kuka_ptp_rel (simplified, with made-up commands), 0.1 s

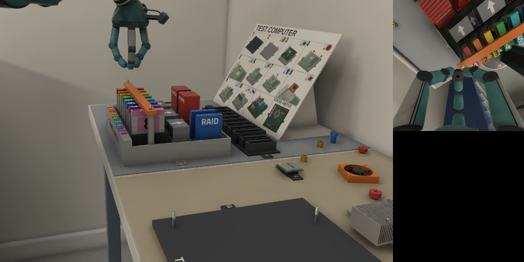R joints 13 21 87 -8 -70 -167, 541 -120 169, -1 1 -100, -90 44 2, 18, tips 0 -18 152, 15 8 152, -15 8 152. Torso joints 825. Base. Camera -378 -640 331, 89 32 -32, 35 -94 3

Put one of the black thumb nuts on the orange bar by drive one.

PTP_REL {A1 -0.02, A2 0.13, A3 -0.30, A4 -0.03, A5 0.12, A6 0.04}
GRIP(3.3)
SET_middle({middle_x -0.1, middle_y -1.0, middle_z 0.0})
SET_base({forward -6.8, left 0.0, turn_left 0.06})
